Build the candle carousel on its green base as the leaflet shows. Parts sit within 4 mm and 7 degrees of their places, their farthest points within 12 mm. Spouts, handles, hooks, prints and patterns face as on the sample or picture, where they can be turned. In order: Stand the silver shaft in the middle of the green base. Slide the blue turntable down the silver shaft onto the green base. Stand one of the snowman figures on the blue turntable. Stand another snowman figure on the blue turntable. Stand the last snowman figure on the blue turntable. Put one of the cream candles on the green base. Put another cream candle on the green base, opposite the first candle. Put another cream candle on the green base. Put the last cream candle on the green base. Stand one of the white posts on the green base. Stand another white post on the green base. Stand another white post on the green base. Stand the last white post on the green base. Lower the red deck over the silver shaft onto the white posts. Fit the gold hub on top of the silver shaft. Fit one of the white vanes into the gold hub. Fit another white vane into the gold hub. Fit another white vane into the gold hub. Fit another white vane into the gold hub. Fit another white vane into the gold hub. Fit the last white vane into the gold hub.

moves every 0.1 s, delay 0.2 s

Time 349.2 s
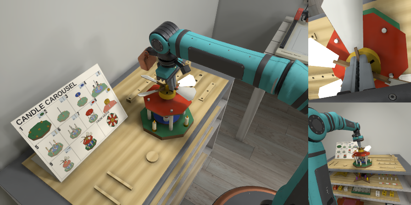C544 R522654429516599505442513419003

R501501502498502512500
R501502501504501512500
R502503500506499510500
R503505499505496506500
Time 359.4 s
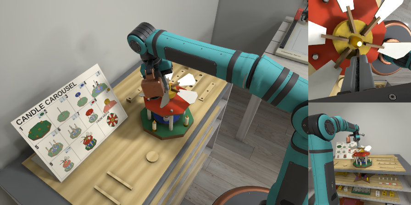C544 R516654427536593497593463493003

R497500499499500504500
R499500499498501509500
R501500499497502514500
R503499500496503518500
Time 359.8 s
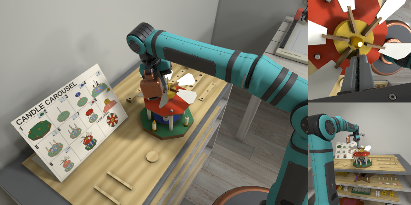C544 R515655427535593497593465492003

R504499500496503520500
R504499500496503519500
R504499500498503518500
R503500500501503516500
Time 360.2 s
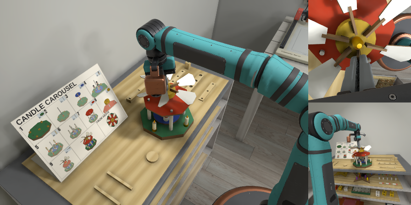C544 R515655427520598493598480491003

R503501500505502512500
R503501500510501507500
R503502500512500503500
R503503499510498501500
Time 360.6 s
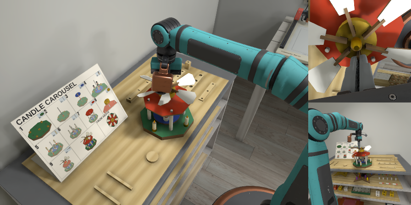C544 R516655427502600492599498488003

R503505498506496500500
R502507499502495499500
R502507499501496499500
R502508499501497499500
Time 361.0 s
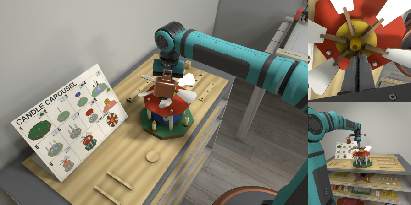C544 R517656427499600503599501489003

R502508499501497499500
R502507499
hold
hold
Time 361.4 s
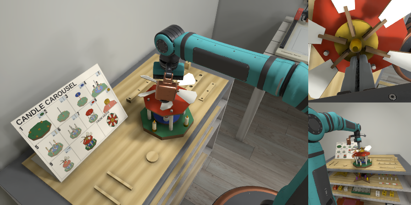C544 R517658427500600504600500493003

hold
R504500501498500500500
R507498501495500500500
R507498501
hold
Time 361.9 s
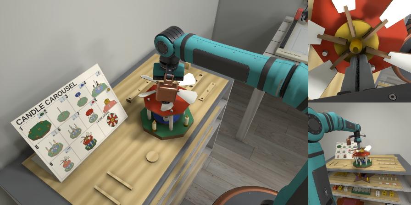C544 R517659427500600505600500495003

R501499499
R498499499
hold
R498499499
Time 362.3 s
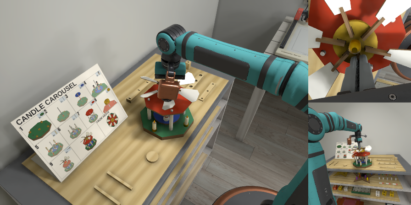C544 R518658428500600501600500495003

hold
hold
R501499499499503501500
R501499499499507501500
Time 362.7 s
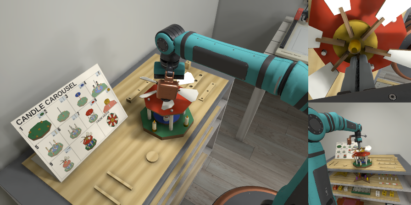C544 R518658428500600501600500495003

hold
R501499499499504500511
hold
hold
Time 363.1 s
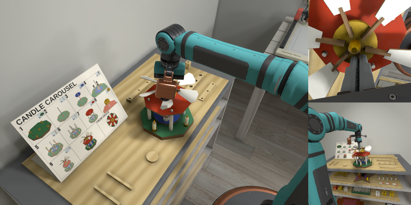C544 R518658428500600500599500489003

hold
R501497499
R501490499
R502480498
R508467494
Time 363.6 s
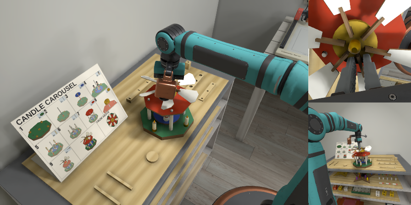C544 R518658428500600499599500488014

R516456489501500500540
R529446481501500500540
R538443475501500500540
R537450475501501500535
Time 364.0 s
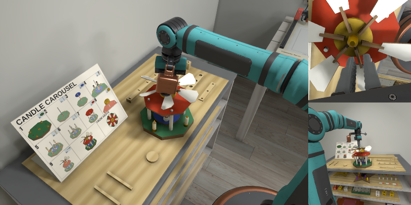C544 R519651426500600499599500489014

R530463479
R518478488
hold
hold
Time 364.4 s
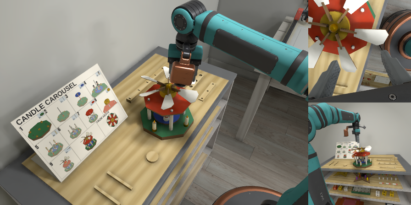C544 R530635419500600500599501488070

R502498498
hold
hold
hold
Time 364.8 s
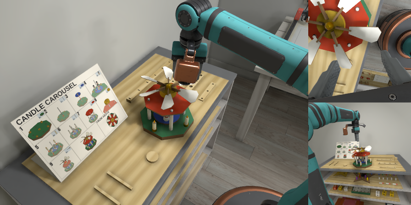C544 R532632418500600500599500488070

hold
R497502502500505500460
R492506505499512500460
R482512512499524500460
R474518517499535501470
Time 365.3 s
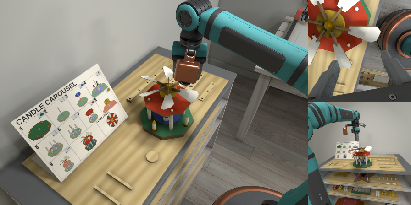C544 R532632418500600500599500487066

R468523521499543501500
R466526523500548502500
R465528523500549501500
R467529522500547502500
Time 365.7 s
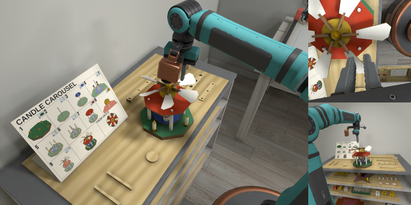C544 R525637423500600499590500457014

R474529517500536501500
R483526512500524501500
R492517506501513501500
hold
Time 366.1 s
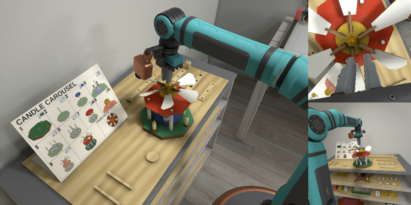C544 R515647430498600499557500418014

hold
R500500499
hold
hold
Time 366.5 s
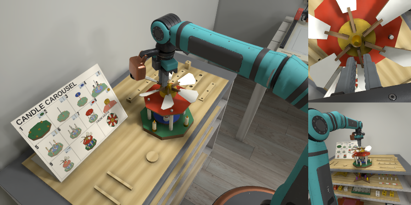C544 R512651431498600500548501412014

R503490497500500500540
R508480495500500500540
R518464488500500499540
R528454482500500498526
R530455480
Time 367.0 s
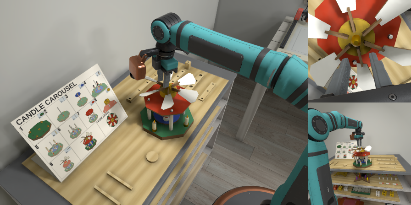C544 R513649431498600500548501412044

R526463482500500498500
R516478489
hold
hold
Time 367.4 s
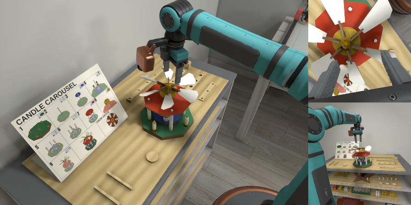C544 R521636426499600500548500412070

hold
hold
hold
R501499499
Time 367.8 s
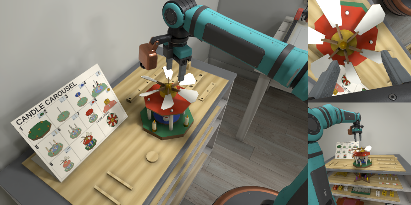C544 R523634425500600500548500412070

hold
hold
hold
hold
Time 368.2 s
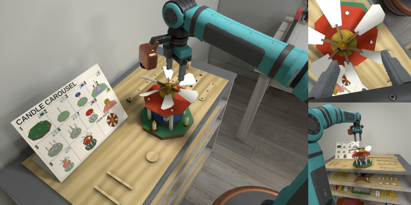C544 R523634425500600500548500412070

hold
hold
hold
hold
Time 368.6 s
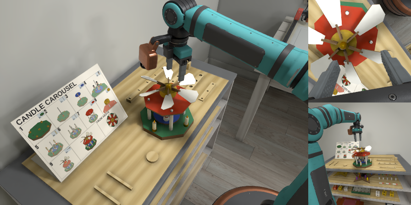C544 R523634425500600500548500412070

done
